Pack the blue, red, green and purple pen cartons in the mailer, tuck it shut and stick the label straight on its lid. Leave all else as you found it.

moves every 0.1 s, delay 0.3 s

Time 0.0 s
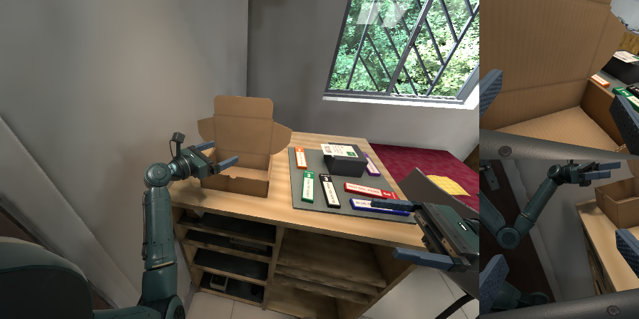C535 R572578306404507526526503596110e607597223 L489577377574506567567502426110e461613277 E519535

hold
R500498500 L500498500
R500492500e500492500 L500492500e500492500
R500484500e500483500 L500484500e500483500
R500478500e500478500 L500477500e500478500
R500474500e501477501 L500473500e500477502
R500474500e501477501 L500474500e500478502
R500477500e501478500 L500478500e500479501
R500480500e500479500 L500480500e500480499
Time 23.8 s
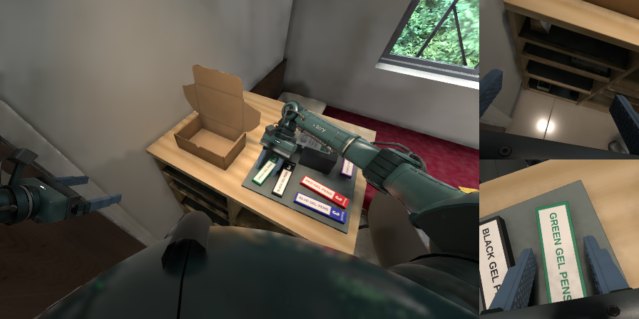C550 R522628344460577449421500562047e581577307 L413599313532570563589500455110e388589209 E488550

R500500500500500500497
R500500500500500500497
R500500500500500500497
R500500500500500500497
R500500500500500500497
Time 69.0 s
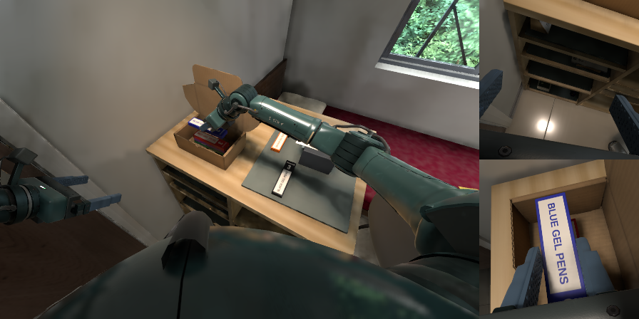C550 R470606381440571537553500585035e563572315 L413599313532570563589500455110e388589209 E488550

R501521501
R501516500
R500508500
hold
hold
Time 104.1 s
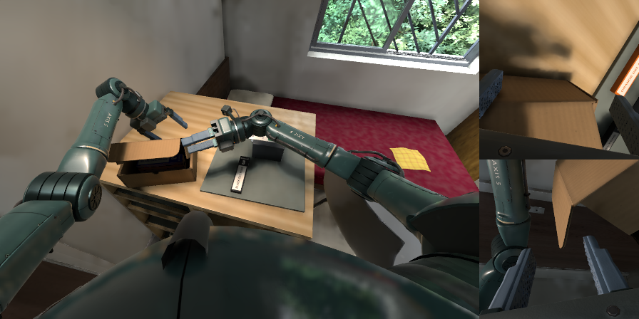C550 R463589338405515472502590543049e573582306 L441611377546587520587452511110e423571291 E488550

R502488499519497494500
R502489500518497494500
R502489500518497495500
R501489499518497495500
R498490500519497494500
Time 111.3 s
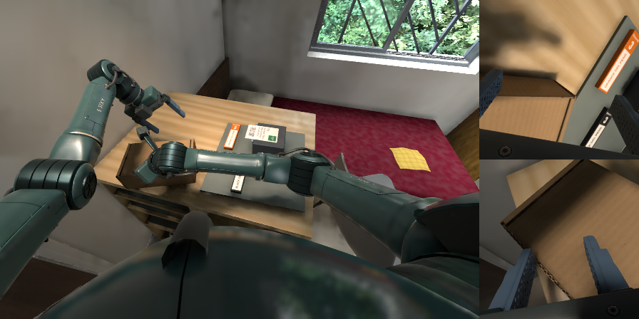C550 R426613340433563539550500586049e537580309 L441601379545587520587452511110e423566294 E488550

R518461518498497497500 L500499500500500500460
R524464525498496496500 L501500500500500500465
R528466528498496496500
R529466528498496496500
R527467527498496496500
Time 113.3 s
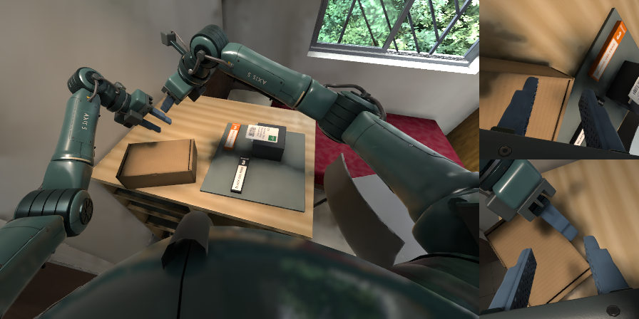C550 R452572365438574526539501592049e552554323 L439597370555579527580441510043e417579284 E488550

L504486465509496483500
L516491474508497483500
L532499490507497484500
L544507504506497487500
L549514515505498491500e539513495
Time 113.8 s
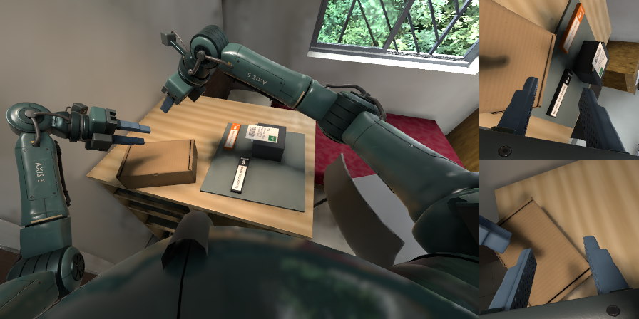C550 R452573365438574526539501592049e553554323 L435588348572554543559419504043e414597263 E488550

L548516521503499494500e536507503
L547517525502499496500e531502507
L547518527e527499509
L545517527501499498500e525496511
L545518527501499498500e525495512
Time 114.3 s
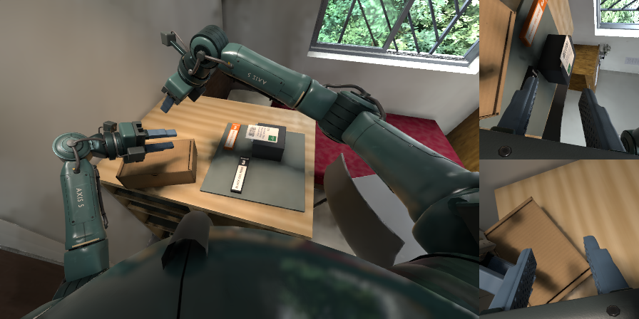C550 R452572365438574526539501592049e552554323 L456591350579534551540409498043e431605257 E488550

L545518527501499498500e525493514
L545518527e524490516
L543517525501499499500e516489516
L540517523e508490515
L529517514501499499500e501494509
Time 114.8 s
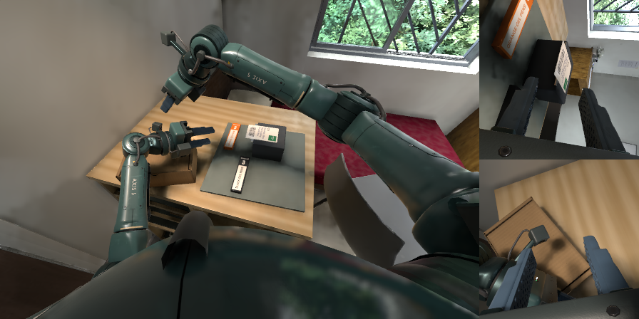C550 R452572365438574526539500592049e552554323 L481600364580529552536407496043e445603262 E488550

L519514505e498498503
L508508500e497501500
hold
hold
hold
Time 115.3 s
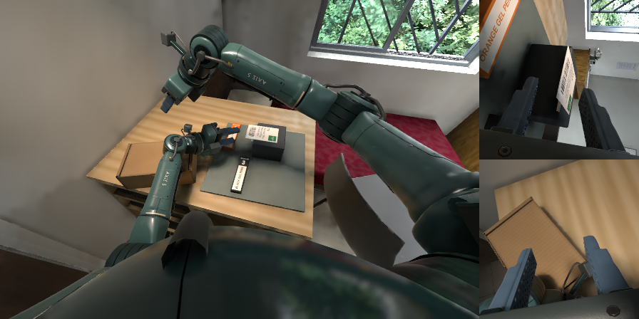C550 R452573365438574526539501592049e552554322 L499609372580527553534406495043e449599268 E488550

L507499502
L513497505
L518497506500501500500e503494508
L516499506e499494508
L514500505e500494507
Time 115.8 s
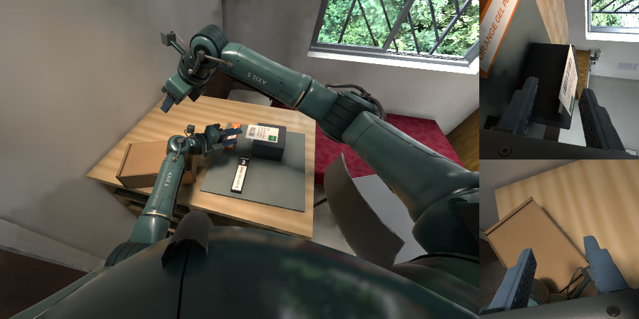C550 R452572365438574526539501592049e552554323 L501609373580527553534406495043e449599268 E488550

L512500504
L508500502
L503500501
hold
hold
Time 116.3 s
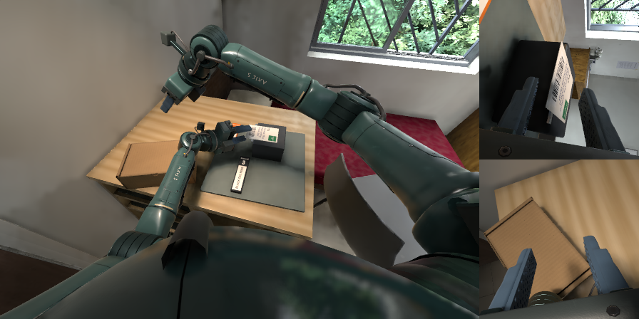C550 R452573365438574526539500592049e552554323 L509609375581527553534406495043e450596272 E488550

R500500500500500500494 L500500500500500500494
hold
L500500500500500500494
R500500500500500500494 L500500500500500500494
hold
R500500500500500500494 L500500500500500500494
hold
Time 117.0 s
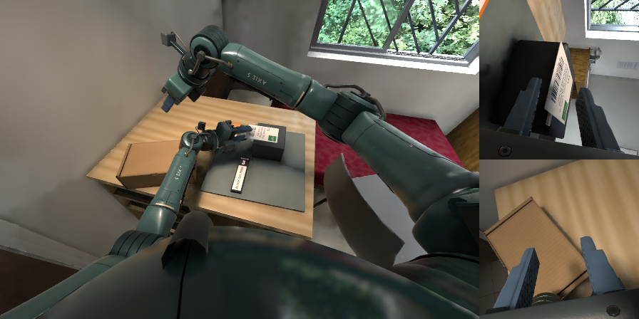C550 R452573365438574526539500592043e552554323 L509609376581527553534406495037e451596272 E488550

R500500500500500500494 L500500500500500500494
hold
R500500500500500500494 L500500500500500500494
hold
R500500500500500500494 L500500500500500500496
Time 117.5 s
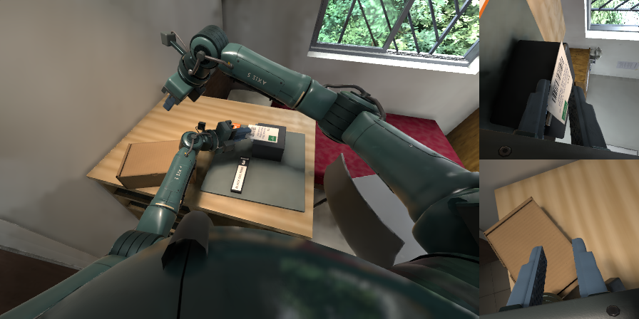C550 R452573365438574526539501592027e552554323 L509609376581527553534406495021e451596272 E488550

hold
R500500500500500500495 L500500500500500500497
hold
R500500500500500500497 L500500500500500500497
hold
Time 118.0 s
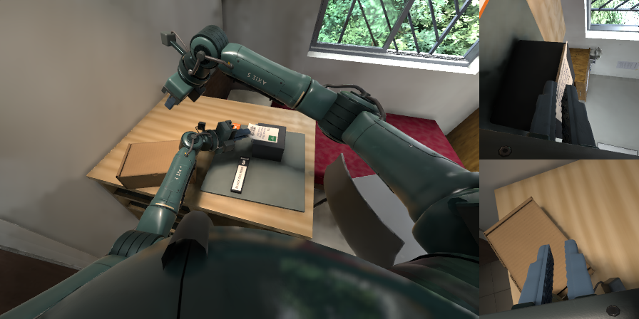C550 R452573365438574526539501592013e552554323 L509609376581527553534406495008e451596272 E488550

hold
L500499500
L500492500499500499500e492500501
L500485500499500496500e490500502
L500480500498500493500
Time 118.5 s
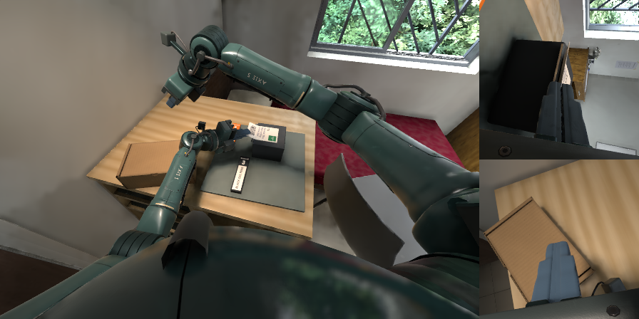C550 R452573365438574526539500592000e552554323 L510608376581526553534406495000e451596272 E488550

L499477500498500491500
L499473499497500488500
L489476495498499489500
L473486489499497492500
L458495485500495495500
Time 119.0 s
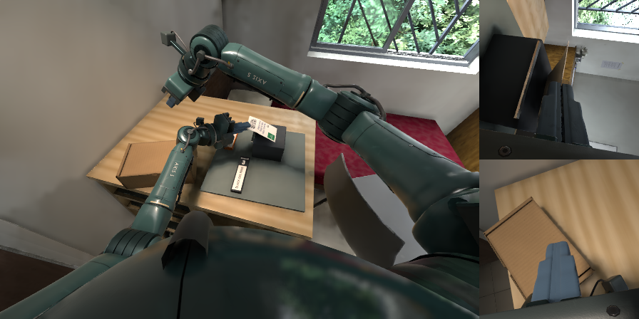C550 R452572365438574526539501592000e552554323 L509599375583519552524403498000e449596273 E488550

L451499482500495496500
L448501481500495497500e481515473
L448502481501495497500
L448501480501495497500
L448502481501495498500
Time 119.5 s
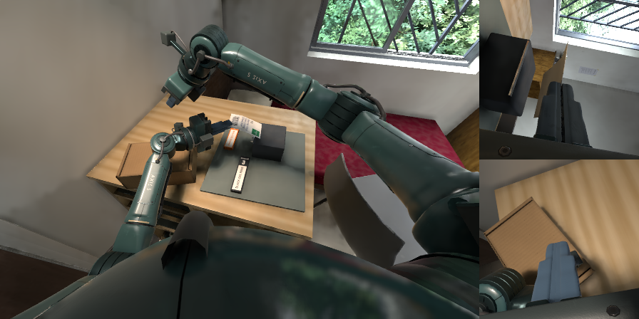C550 R452572365438574526539501592000e552554323 L494594370582510557512401501000e442602265 E488550

L447502481500495498500
L448501481501495497500e483506477
L447501481501495497500e486505477
L448502481501495497500e485503479
L448502481500495498500e484501480
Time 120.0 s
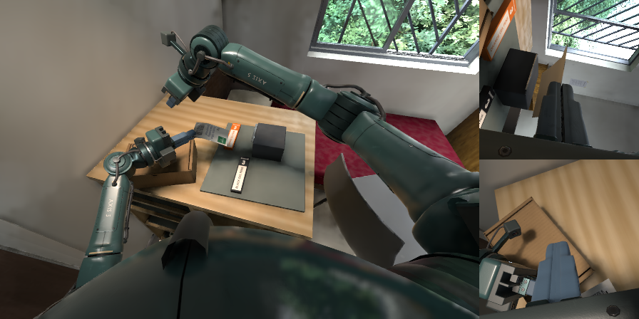C550 R452573365438574526539501592000e552554323 L463595359576506565507400501000e430607251 E488550

L447502480500494498500
L451501482501495498500
L457501484501496498500
L467501489500497498500
L478501492500497498500
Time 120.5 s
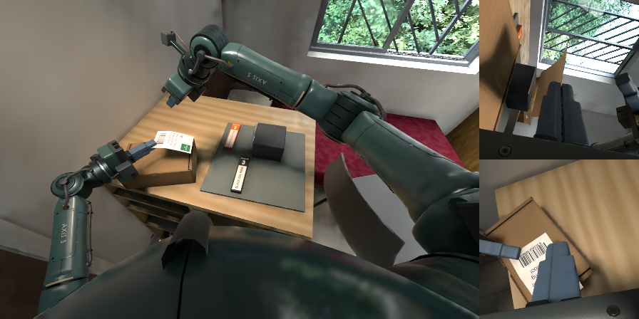C550 R452572365438574526539501592000e552554323 L435596349569502572503400500000e422609240 E488550

L488500496
L496500498
hold
hold
hold
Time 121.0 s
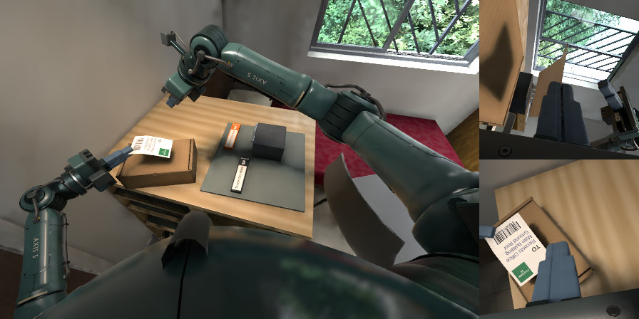C550 R452572365438574526539501592000e552554323 L422596344566500575500400500000e417608235 E488550

R497507496 L500502501
R492515491 L500505501
R486525485501500501500 L500508501
R483531481501501502500 L499510501500499500500
R481538478501501503500 L499511502
R481539478 L499512502
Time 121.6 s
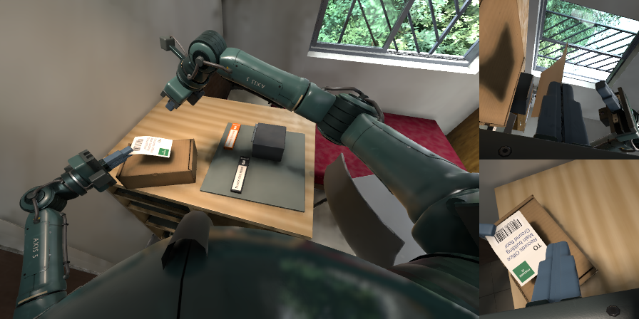C550 R451576363438574526539501592000e552555322 L422597345566500575500400500000e417608235 E488550

R485537483501500502500 L500513501e506501502
R491534490 L500515501500499500500
R496535496 L500516501
R498533499 L500517500
R499529500 L500513499
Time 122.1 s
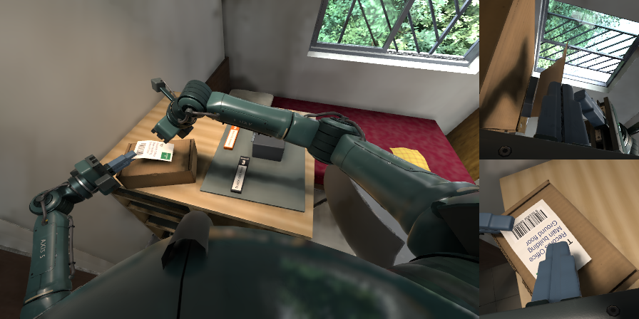C550 R441594353436571528540500592000e548566318 L422603345565500576500400500000e419608236 E488550

R500524500 L500509500
R501518501 L500504500
R501513501
R500507501
hold
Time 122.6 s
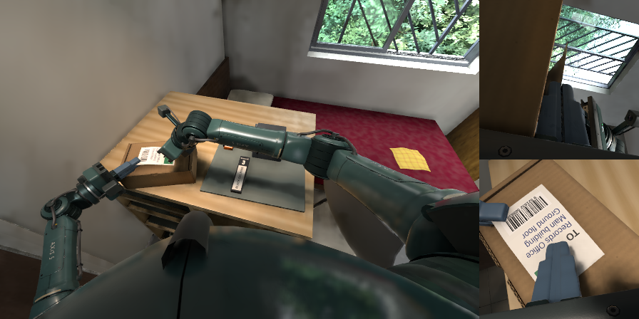C550 R440610352435571528540500592000e547574314 L422610345564500577500400500000e420609236 E488550

hold
hold
L499498500500500500514
L498496498
L494496494
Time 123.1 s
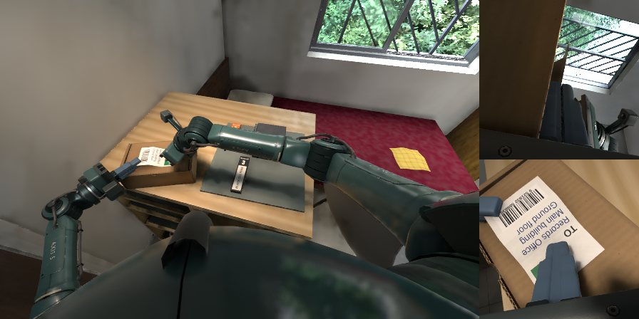C550 R440613352435570528540500592000e547575314 L422610346564500577500400500000e420609236 E488550

L490499488
L485500482
R500502500 L483499479
R495496500 L484497481
R488491499 L487496485
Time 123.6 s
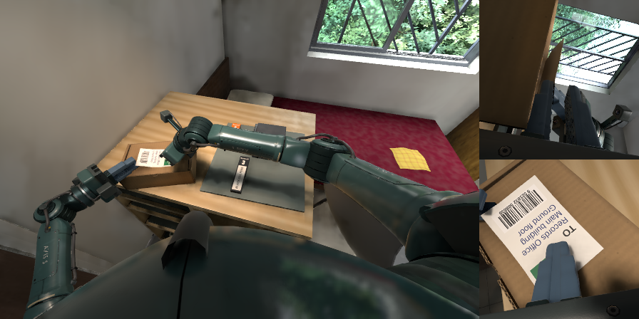C550 R440613352435570528540500592000e547575314 L419608342564500577500400500014e419609234 E488550

R479492498 L493497492
R476499498
R482507499
R492511500 L500500500
R499509500
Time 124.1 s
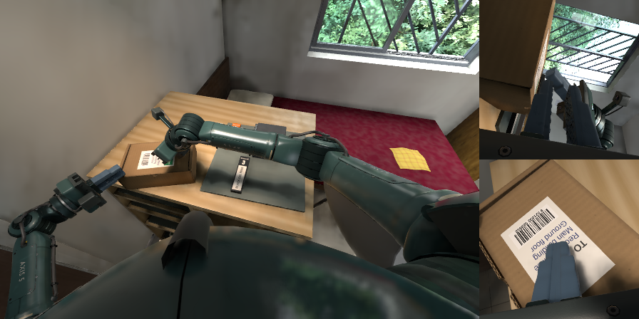C550 R434611352435571528540500592000e543573314 L413607335564500577500400500014e416608228 E488550

R500503499
R499498499
R496492499
R487490498
R479495498
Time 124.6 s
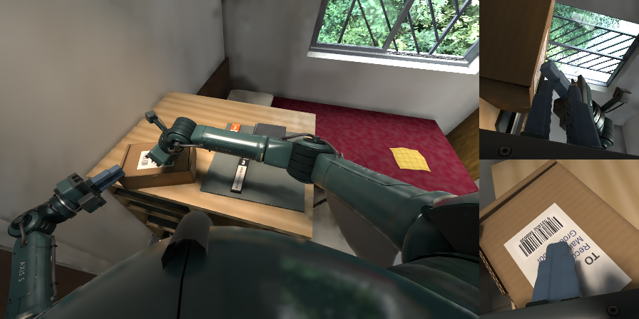C550 R430613352435571529540500592000e537574313 L413607335564500577500400500014e416608228 E488550

R479501498
R485505499
R492508500
R497510500
R500507500
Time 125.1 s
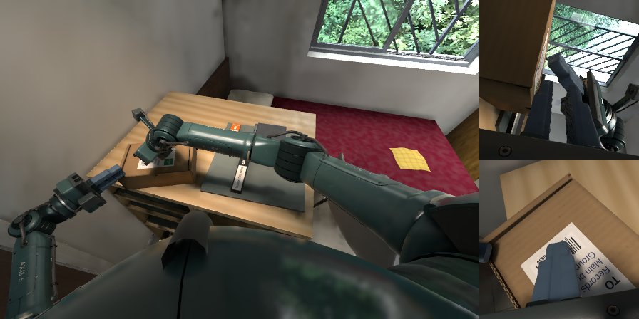C550 R422611351435571528540500592000e530571312 L413607335564500577500400500014e416608228 E488550

hold
hold
hold
R501494500499500500535 L500494500500500500521e501501502
R503482499 L500487500
R509466497500500500500 L500478501
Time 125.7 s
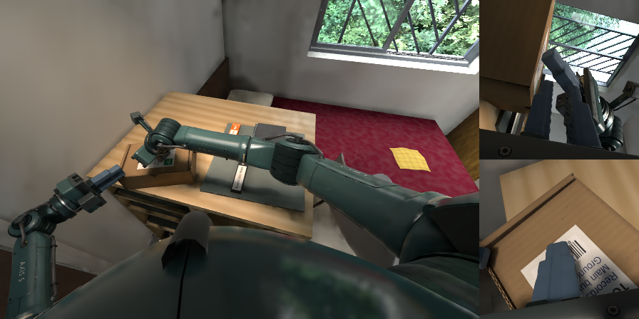C550 R421613351435570528540500592000e528572311 L413607335564500577500400500014e416608228 E488550

R517458493 L500472500
R520458491 L500469500
R520462492 L500471500
R515471494 L500477500
R510480496 L500485500
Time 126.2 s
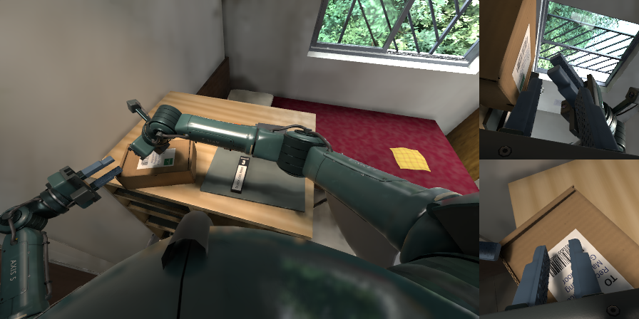C550 R425601349435570528540500592025e533568314 L413599335564500577500400500035e415608228 E488550

R505491497 L500493500
hold
hold
hold
hold
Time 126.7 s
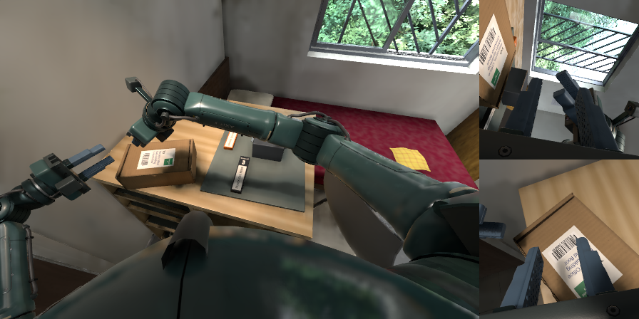C550 R432587346435570528540500592035e540564318 L413588335564500577500400500035e411607228 E488550

hold
hold
hold
hold
hold
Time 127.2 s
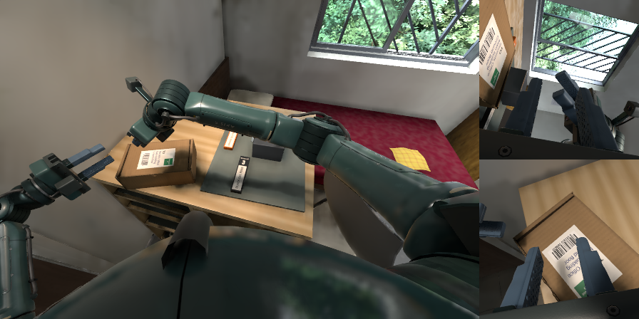C550 R432587346435571528540500592035e540564318 L413588335564500577500400500035e411607228 E488550

hold
hold
hold
hold
hold
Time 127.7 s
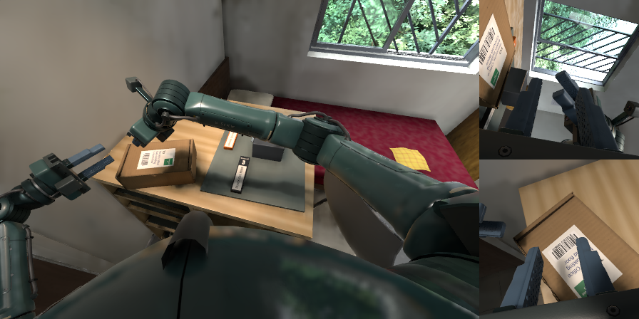C550 R432587346435571528540500592035e540564318 L413588335564500577500400500035e411607228 E488550

done
